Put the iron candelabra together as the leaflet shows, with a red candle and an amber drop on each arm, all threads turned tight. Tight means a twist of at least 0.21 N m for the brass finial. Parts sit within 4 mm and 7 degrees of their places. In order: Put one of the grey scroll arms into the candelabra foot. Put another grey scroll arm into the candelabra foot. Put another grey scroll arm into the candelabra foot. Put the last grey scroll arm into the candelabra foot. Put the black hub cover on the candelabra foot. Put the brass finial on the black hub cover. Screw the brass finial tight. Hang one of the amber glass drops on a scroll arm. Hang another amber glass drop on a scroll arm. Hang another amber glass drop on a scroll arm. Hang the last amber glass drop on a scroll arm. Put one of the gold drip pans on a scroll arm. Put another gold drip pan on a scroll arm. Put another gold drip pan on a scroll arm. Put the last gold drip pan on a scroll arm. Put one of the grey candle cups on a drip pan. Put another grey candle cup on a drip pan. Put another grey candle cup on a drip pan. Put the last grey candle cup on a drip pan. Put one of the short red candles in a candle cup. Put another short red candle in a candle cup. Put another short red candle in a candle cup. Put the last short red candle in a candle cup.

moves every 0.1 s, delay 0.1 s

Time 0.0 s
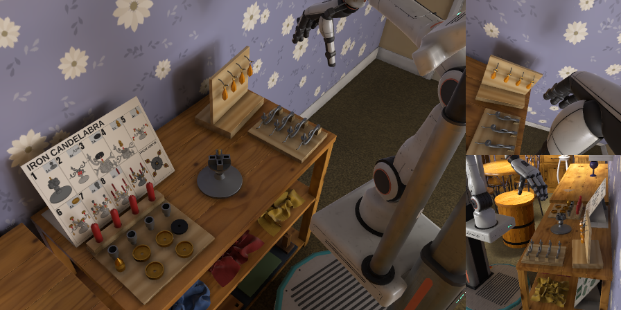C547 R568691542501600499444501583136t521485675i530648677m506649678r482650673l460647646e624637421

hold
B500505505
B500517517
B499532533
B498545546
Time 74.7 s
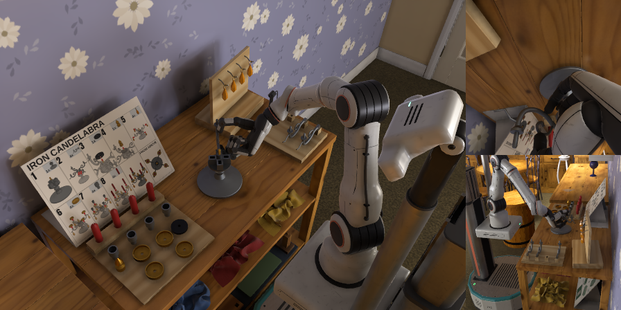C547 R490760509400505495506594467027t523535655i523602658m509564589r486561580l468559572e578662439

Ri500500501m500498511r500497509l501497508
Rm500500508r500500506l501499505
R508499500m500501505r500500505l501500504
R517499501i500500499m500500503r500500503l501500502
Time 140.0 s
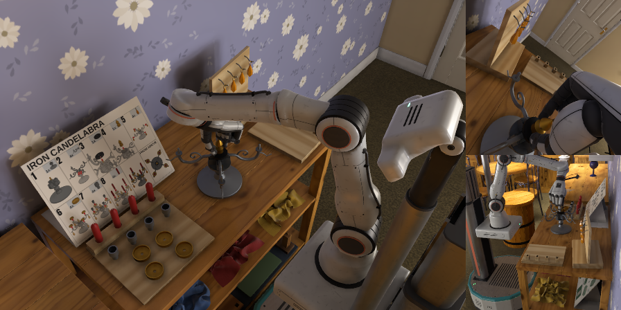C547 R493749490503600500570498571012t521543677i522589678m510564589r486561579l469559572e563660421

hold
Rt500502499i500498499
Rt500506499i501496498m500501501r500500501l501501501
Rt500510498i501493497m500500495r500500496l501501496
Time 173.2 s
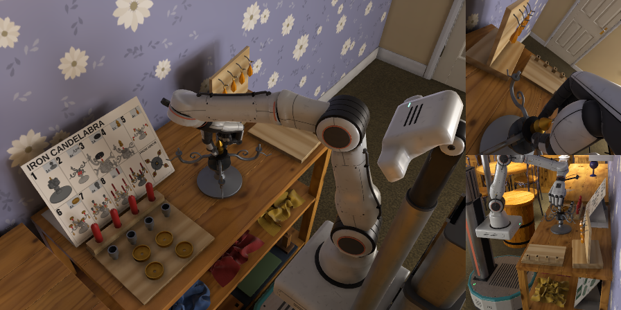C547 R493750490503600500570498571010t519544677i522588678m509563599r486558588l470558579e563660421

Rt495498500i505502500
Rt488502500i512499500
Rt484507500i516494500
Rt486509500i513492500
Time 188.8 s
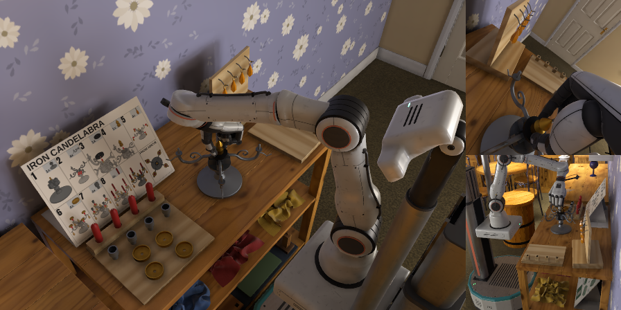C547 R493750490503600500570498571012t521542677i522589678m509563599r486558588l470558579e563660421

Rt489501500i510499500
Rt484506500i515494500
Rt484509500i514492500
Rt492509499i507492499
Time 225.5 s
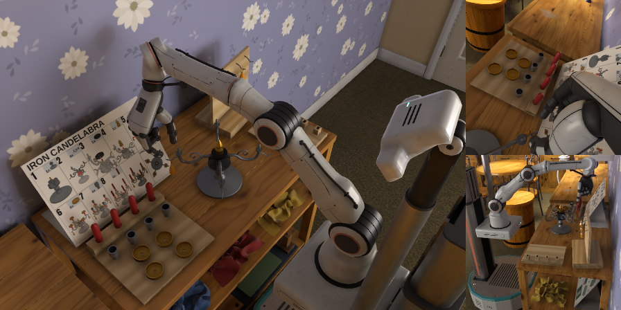C547 R452742485534594504430528434021t522537676i522596678m509561605r486558594l470556584e534686448

R527482515497541495500
R528485517497541494500
R528489518497540494500
R527492519497539493500
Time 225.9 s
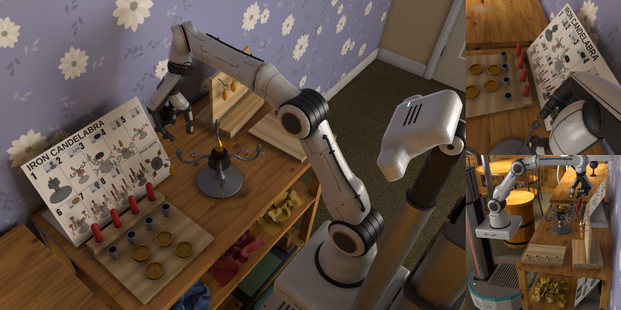C547 R464733489536590477407534486021t522537676i522596678m509561605r486558594l470556584e548674445

R527494519496539492500
R527495520495539492500
R527496520495538491500
R527498520494537490500
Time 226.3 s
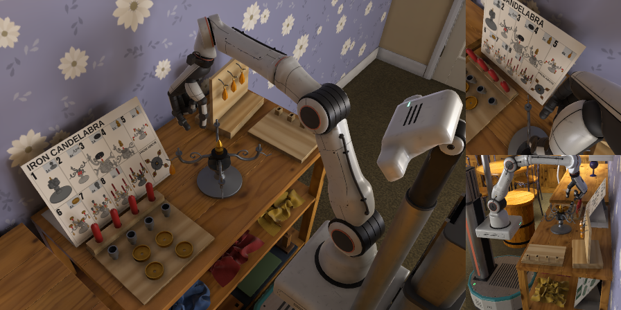C547 R473730495526585454416543532021t522537676i522596678m509561605r486558594l470556584e558668442

R526500521493536490500
R526501521492535489500
R525501520491534489500
R524502520491533489500
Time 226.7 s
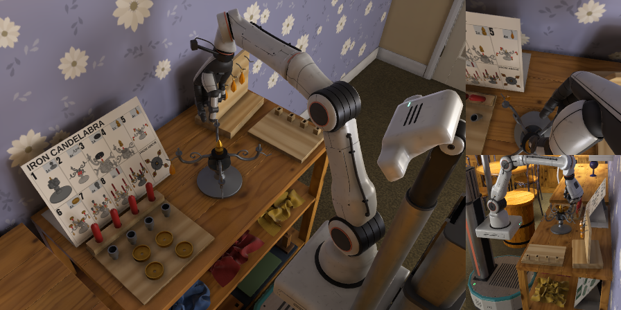C547 R484729504505577436452558566021t522537676i522596678m509561605r486558594l470556584e563666443

R523502520489532489500
R523503519488532490500
R521504519487530490500
R521504518487529490500
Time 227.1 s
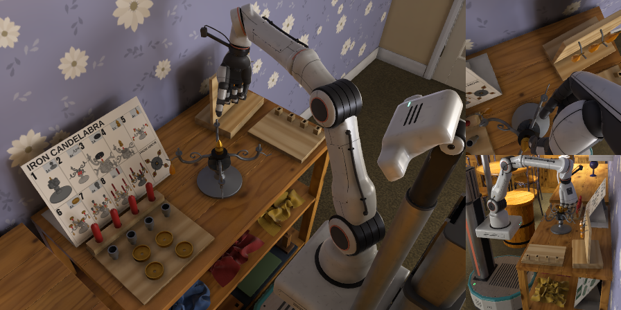C547 R494730513477565428505575566021t522537676i522596678m509561605r486558594l470556584e565668447

R520505518486529491500
R520504517485528492500
R519505518484528493500
R518505517483527493500
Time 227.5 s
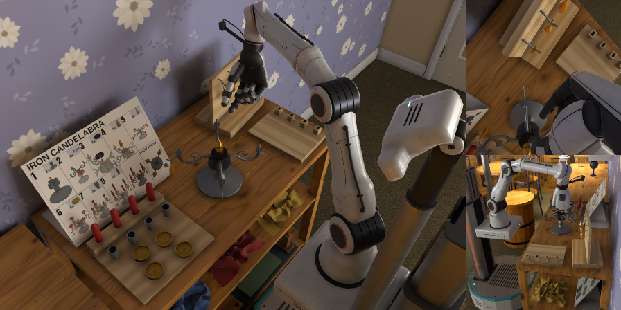C547 R502731522452555432540583539021t522537676i522596678m509561605r486558594l470556584e567672455

R517505516483526494500
R516506517483525495500
R516506516483525496500
R516506516483525497500
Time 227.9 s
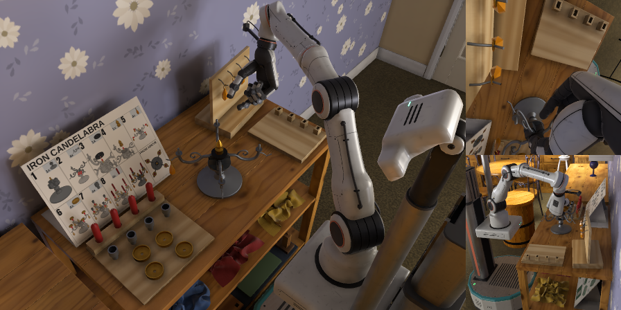C547 R508733530430545444555583497021t522537676i522596678m509561605r486558594l470556584e569678464

R515505516483524498500
R514506517483523498500
R514507517483524499500
R513506517484524500500
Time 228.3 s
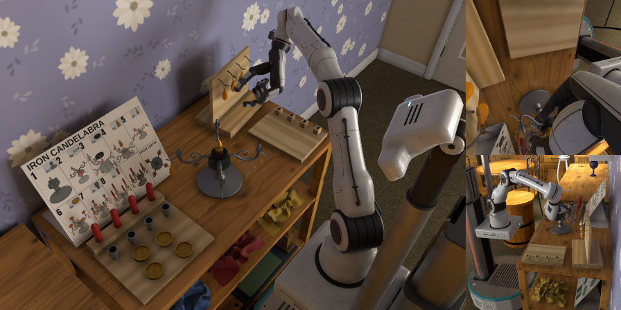C547 R514736539414536464550574455021t522537676i522596678m509561605r486558594l470556584e574683472

R513506517484523501500
R512507518484523501500
R511507518484523501500
R511506519485524501500
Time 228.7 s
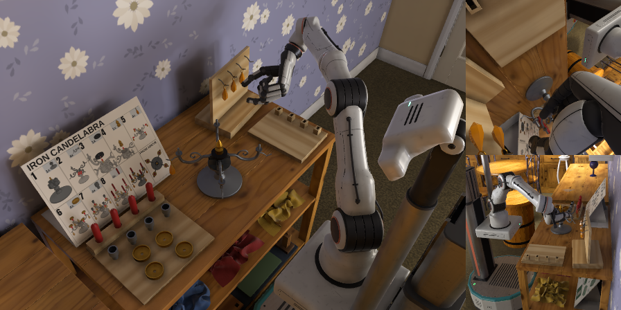C547 R518739549405530489527559424021t522537676i522596678m509561605r486558594l470556584e581686475

R511506521485525502500
R509506522485525502500
R508508524486524502500
R506508525486524503500
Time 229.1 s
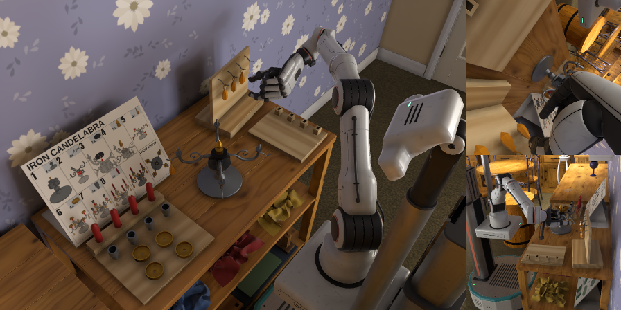C547 R523742560406529517495538408021t522537676i522596678m509561605r486558594l470556584e586686476

R503509525487524503500
R500509525489522503500
R497507520493516502500
R495505513496509501500
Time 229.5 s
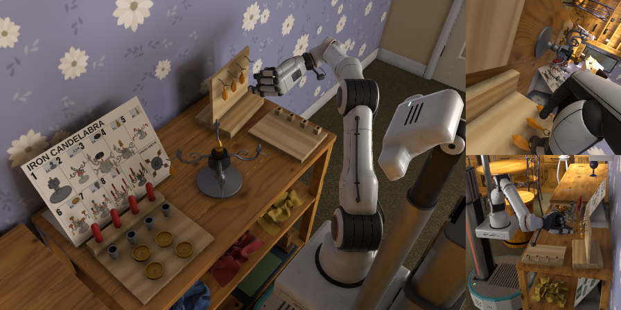C547 R525746573415532542462517409021t522537676i522596678m509561605r486558594l470556584e589687477

R495501505
R498499501501502500500
hold
R500498498
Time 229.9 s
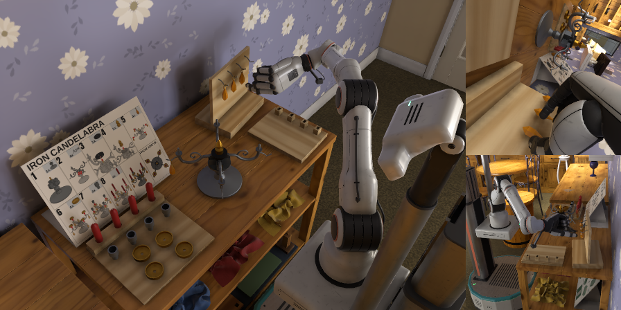C547 R523748577418533547454513412021t522537676i522596678m509561605r486558594l470556584e588688477

R498499499
R492501502501499500500
R486504505
R484506507
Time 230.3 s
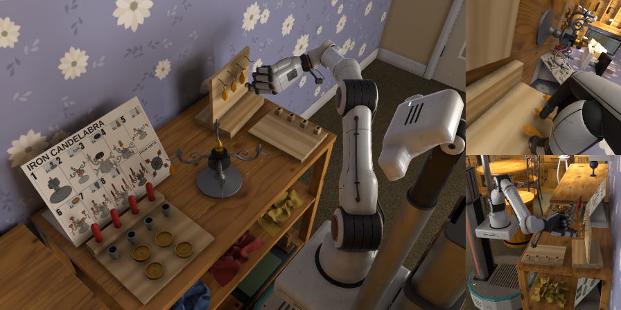C547 R523748578419533548454513412021t522537676i522596678m509561605r486558594l470556584e588688478

R485505507
R486503506
R489503504
R494501502
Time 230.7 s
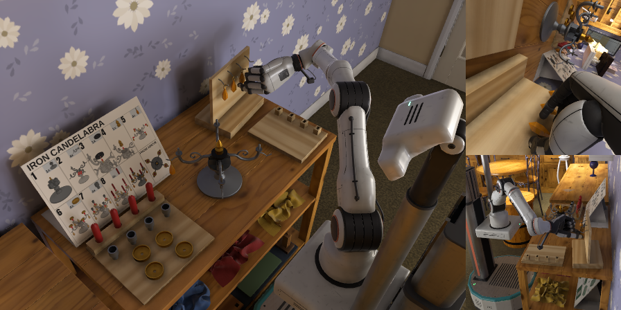C547 R515751582418533547455514412021t522537676i522596678m509561605r486558594l470556584e585693481

hold
hold
Rt500502500i500498500
Rt500504500i500496500
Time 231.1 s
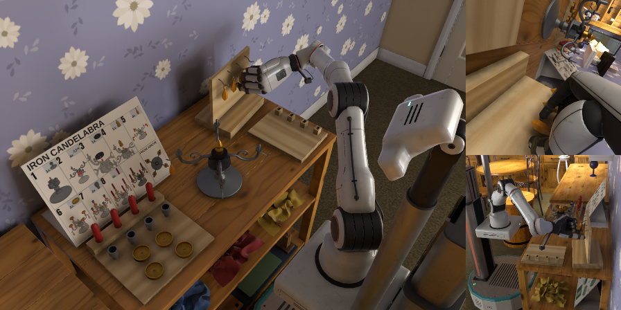C547 R514752582418533548454514412021t522537676i522596678m509561605r486558594l470556584e584694482

hold
Rt499504500i499496500
Ri500496500
Rt500503500i500495500
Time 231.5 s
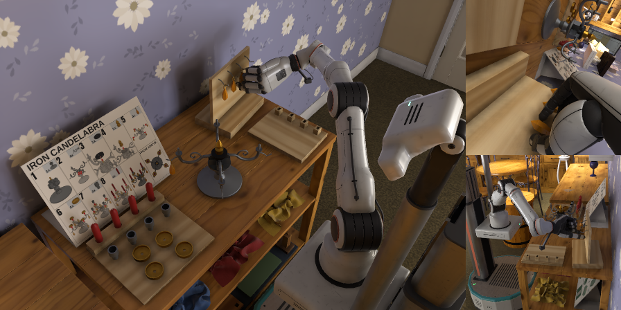C547 R514752583418533548454514412014t521541676i522592678m509561605r486558594l470556584e584694482

Rt500503500i500495500
Rt500503500i500495500
Rt500503500i500495500
Rt500504500i501495500
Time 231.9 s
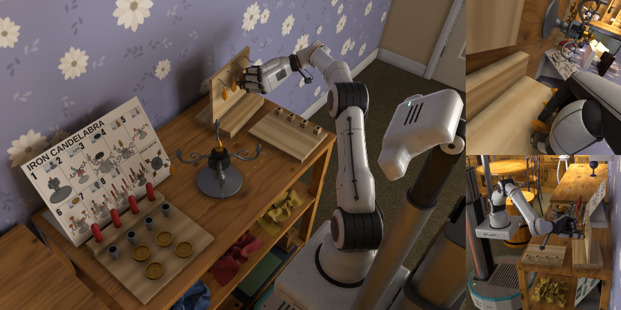C547 R514752583418533548454514412008t521544676i522587678m509562605r486558594l470556584e584694482

Rt500502499i500497499
Rt501505499i501494498m500500497r500500498l500500498
Rt501509498i501491497m500499495r500500496l501501496
Rt501510497m500500495r500500496
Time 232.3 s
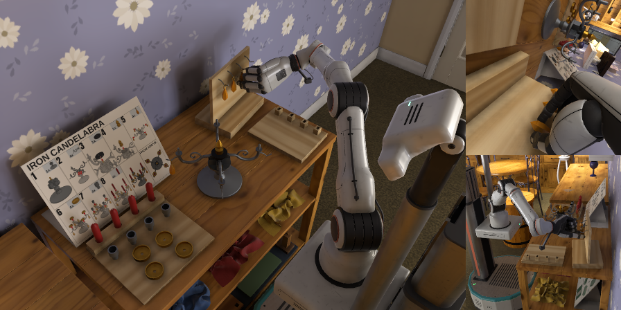C547 R514752583418533548454514412007t521545677i522584678m509562604r486557592l470556583e584694482

Rt501511497i502491497m500500495r500500496l501501496
Rm500500495r500500496l501501497
Rm500500496r500501496l501501497
Rm500500496r500501496l500501497
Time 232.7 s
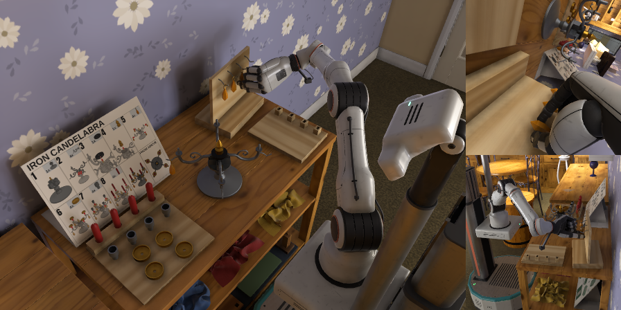C547 R514752583418533548454514412005t522546676i523584678m509562597r486558587l470557578e584694482

Rm500500496r500501496l500501497
Rm500500496r499501496l500501497
Rm500500496r499501497l500501497
R500499497
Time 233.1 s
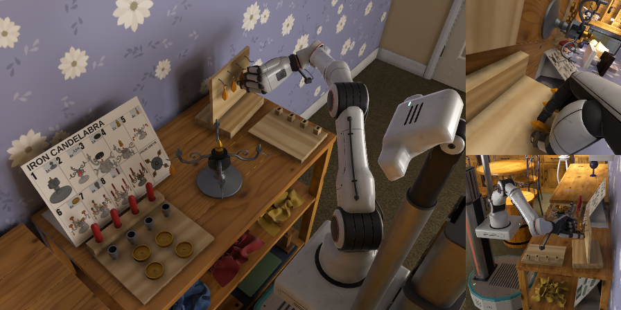C547 R514752583418533548454514412006t522546676i523584678m509562592r486559582l470559574e584694482

R499499497m500501497r500502498
hold
hold
hold
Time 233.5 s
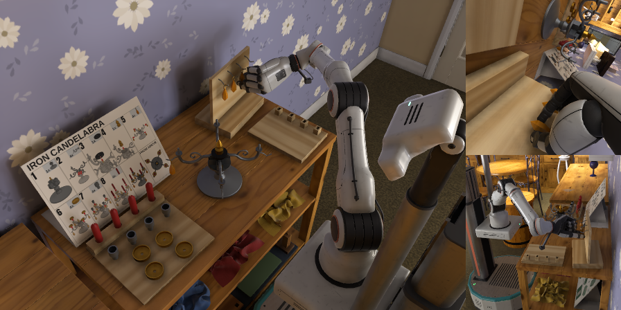C547 R513752582418533548454514412006t522546676i523584678m509563589r486560580l469559572e584693482

R505495495
R510490493
R513487491
R516487489
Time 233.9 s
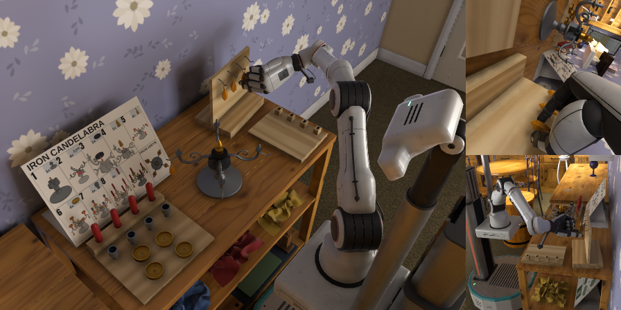C547 R516749580418533548454514412006t521546676i523584678m509563589r486561580l469559572e585691480

R521487484501500500500
R525485479501499500500
R530484469502498499500
R534486460504498498500
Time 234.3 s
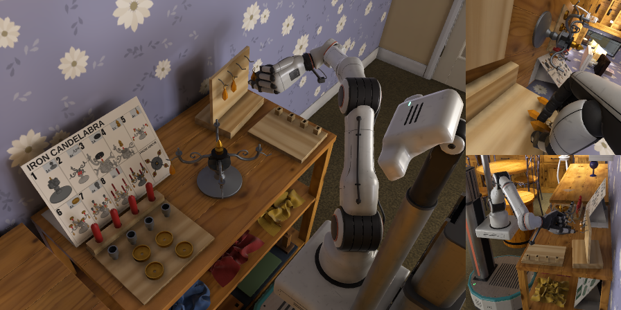C547 R526744573418532548454515412006t521546676i523584678m509563589r486561580l469559572e589684474

R534489452504497498500
R533493449504496498500
R529497448505494499500
R526501446505493499500
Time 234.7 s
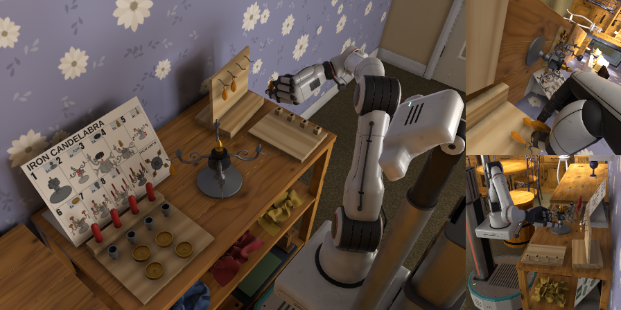C547 R539740555418530548457522413006t521546676i523584678m509563589r486561580l469559572e593670457

R524505446504491499500
R522507445503489499500
R518511446502488499500t502510498i500491498m500501500
R514515446502486499500
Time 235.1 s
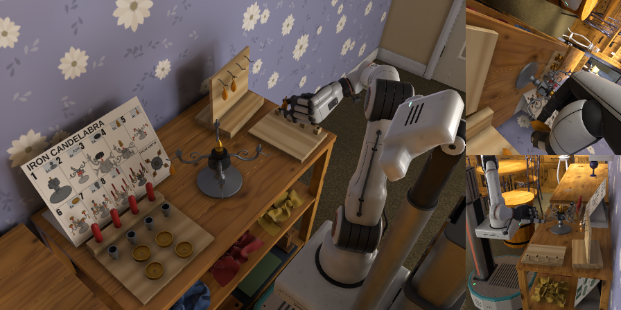C547 R550742527412527540468530410006t521546676i523584678m509563589r486561580l469559572e595663443

R509520447500482500500
R503524450497479500500i502489497
R494530457494476498500
R485534465492473497500
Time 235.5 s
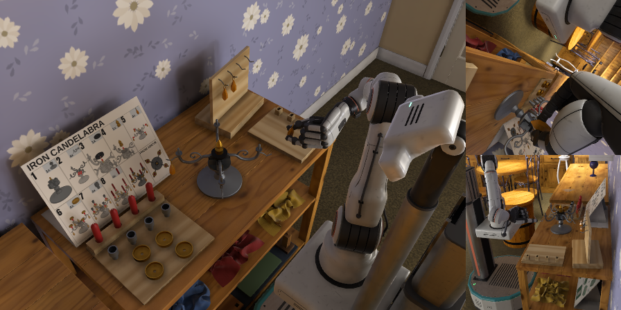C547 R553750506406526521488530405005t522548676i522584679m509564589r486561580l469559572e595662439

R477535478491475497500
R474533488492479497500
R478526495494486497500
R485517498497493498500
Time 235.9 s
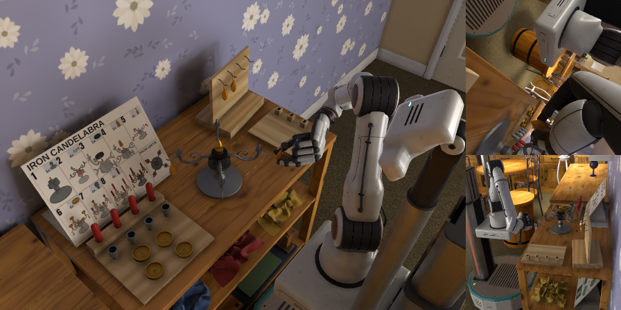C547 R543766493407530481525518405005t522548676i523584679m509564589r486561580l469559572e591669455

R493508499
R498502499
hold
hold
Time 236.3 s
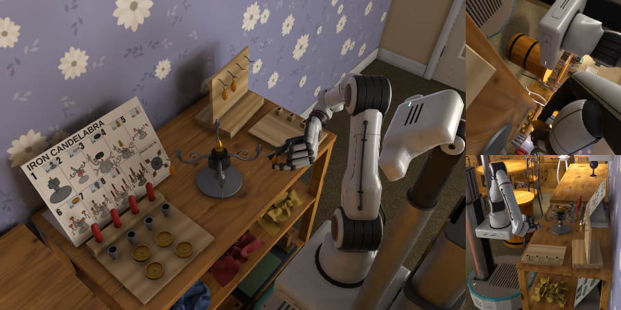C547 R541769493408531477529516406005t522548676i523584679m509564589r486561580l469559572e588672460

hold
hold
hold
R500499500
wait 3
R499500500498497499500
R497502501495493498500
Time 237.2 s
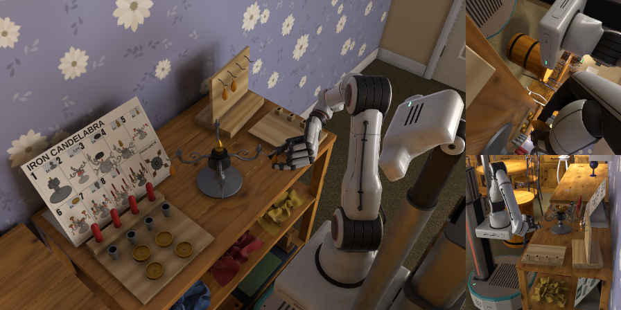C547 R541769493408531477529516406005t522548676i523584679m509564589r486561580l469559572e588672459

R495503502495492497500
R494503501496494498500
R495502500498496499500i501489497
R495502499
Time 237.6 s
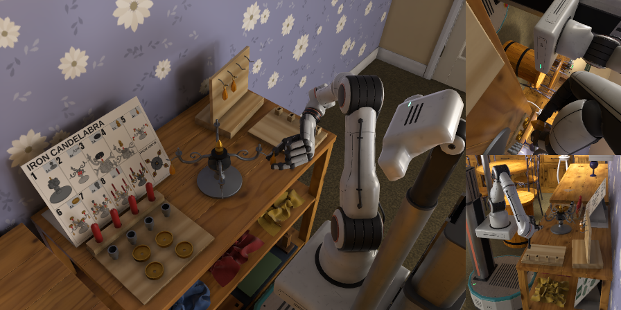C547 R539770493412532466538508408005t522548676i523584679m509564589r486561580l469559572e585676465

R495502499
R495502498
R495502498
R496502499
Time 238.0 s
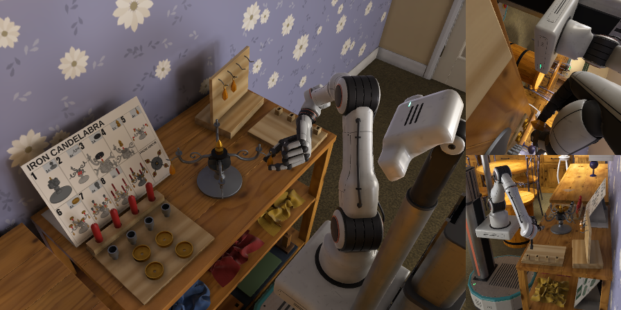C547 R537771493412532464540508409005t522548676i522584679m509564589r486561580l469559572e584677466

R496502499
R496502499
R496502499
R497502499
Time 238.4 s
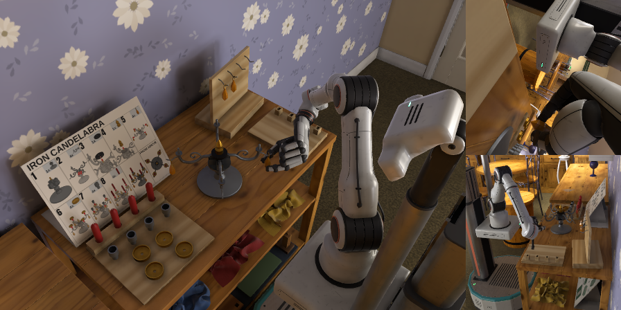C547 R535773493412532464540508409005t522548676i522584679m509564589r486561580l469559572e583677467

R498502499
hold
hold
hold
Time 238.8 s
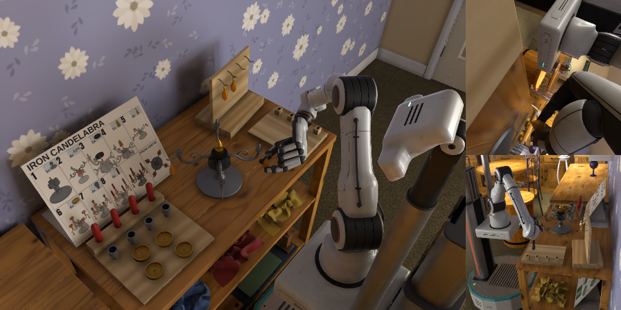C547 R534774493412532464540508409005t522548676i522584679m509564589r486561580l469559572e582678467

Rt500504499i501494498
Rt500499500i500499500
Ri500501500
Rt500499500i500502500
Rt500498500i499502500
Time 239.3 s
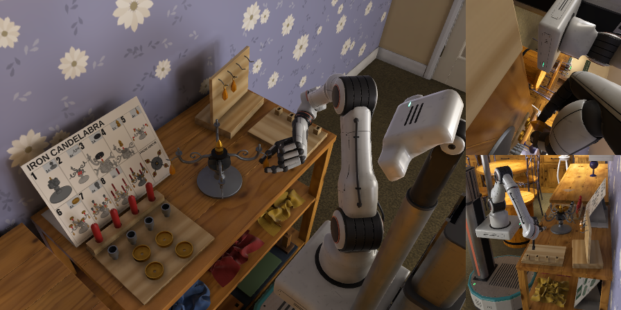C547 R534774493412532465540508409008t522546677i522585679m509564589r486561580l469559572e583678467

Rt500497500i499503500
Rt500495500i499507500m500497504r500499502l500498504
Rt500497500m500499505r500497509
Ri500503499m500499510l501496505
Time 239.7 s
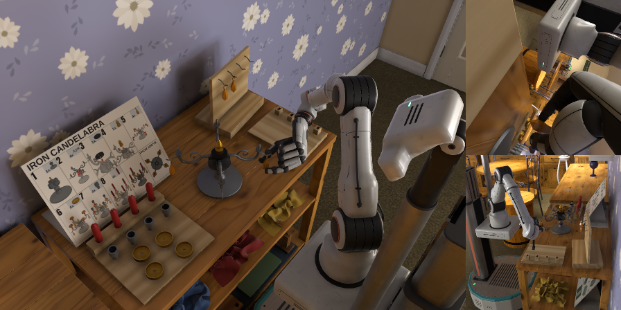C547 R534774493412532465540508409013t522542677i521591679m509562591r486560582l469558575e583678467

Rm500500507r500499504l501498506
R505498501t500496500i500503500m500500504r500500503l501499505
R513495505m499500503r500500503l500501504
R518492507500499500500m499500503l501500503
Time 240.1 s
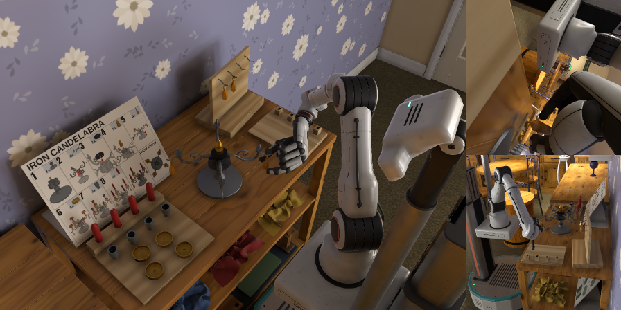C547 R535773493412532465540508408018t522539677i522594678m509562599r486558589l470555581e583678467

R516492506501497499500m500500503r500500503
R511490506505493496500m500500503r500500503l501500502
R505486506510487492500m500500503l500500501
R500483506513482490500m500500503
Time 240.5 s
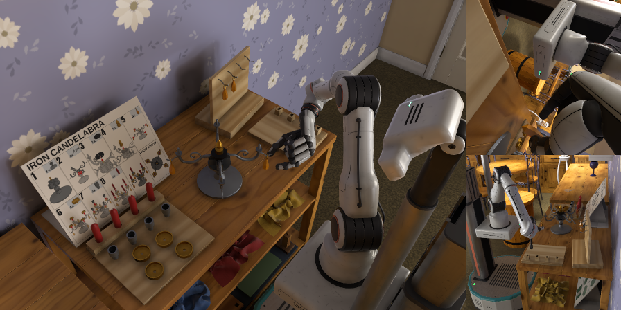C547 R542770496416538460547511412020t522537676i522596678m509561603r486557593l470555584e585677467

R497482507515480489500
R495482509516480489500
R494481510517479489500
R493482511517479489500
